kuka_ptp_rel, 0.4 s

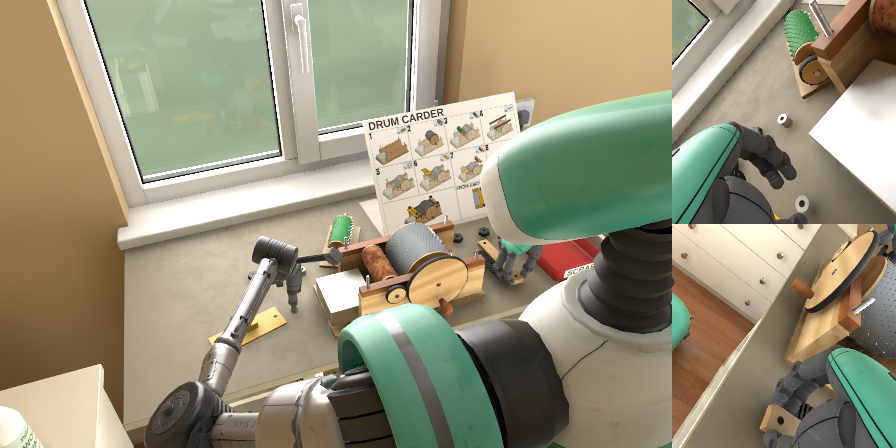R joints 44 55 -47 82 99 -76 -76, 469 -270 878, -1 -2 -100, 3 100 -2, 18, tips 15 32 124, 24 65 125, 6 65 125, -10 43 56, -22 42 51. L joints 44 44 -47 93 43 -61 22, 570 204 895, 0 3 -100, -96 27 1, 30, tips 15 -25 124, 23 -69 125, 6 -69 125, -10 -40 66, -21 -39 60. Torso joints 316. Base. Camera -216 330 1655, 77 -23 -59, -32 -95 -5

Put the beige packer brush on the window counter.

R: PTP_REL {A1 -0.32, A2 -0.16, A3 -0.09, A4 -0.27, A5 -0.10, A6 0.33, A7 -0.35}
R: GRIP(3.5)
L: GRIP(29.6)
